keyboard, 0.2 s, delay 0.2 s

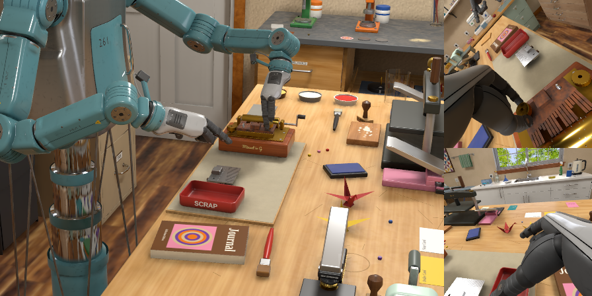R -30 573 1521, 33 65 68, 92 -5 -39, 72, tips 15 -12 123, 16 106 124, 6 44 75. L 139 660 1880, 0 100 0, 24 0 97, 11, tips 15 -28 124, 15 -64 126, 7 -43 73. Base. Camera 755, 1 36 93, 100 -2 0

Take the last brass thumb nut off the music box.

R> x1 L> r2 x11 middle 0 0 -1
